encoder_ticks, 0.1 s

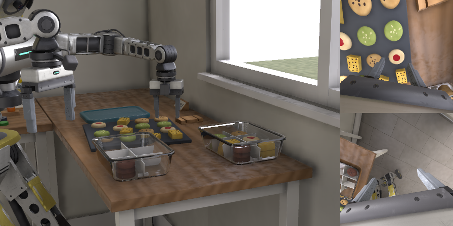R joints 134 76 -119 114 -76 99 -127, 360 -355 1000, 1 0 -100, -28 -96 0, 110. L joints 81 66 -87 99 85 -86 -52, 440 345 853, 0 0 -100, 100 8 0, 59. Torso joints 352. Base. Camera 884 -1376 1268, -24 94 -22, 97 24 -3
3574,2918,693,3348,1186,3170,600,110,2967,2796,1063,3173,3020,1074,1453,59,352,0,0,2048

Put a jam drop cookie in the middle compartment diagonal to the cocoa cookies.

3574,2918,693,3348,1186,3170,600,110,2944,2790,1054,3164,3006,1101,1394,59,352,0,0,2048
